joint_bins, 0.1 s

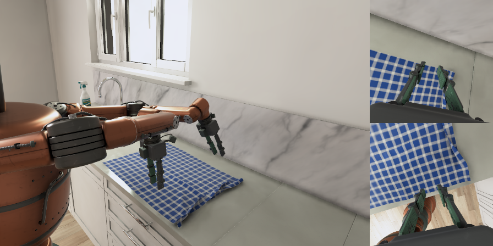R joints 108 37 -89 84 -74 75 26, 553 49 1014, 9 7 -99, 66 -75 0, 39. L joints 78 50 -56 73 62 -83 -99, 836 336 1025, 43 13 -89, 66 -72 21, 40. Torso joints 369. Camera 644 -746 1524, 1 95 -31, 100 0 5

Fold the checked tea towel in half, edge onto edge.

132 123 130 133 127 126 137 73 127 134 129 132 132 120 125 74 128
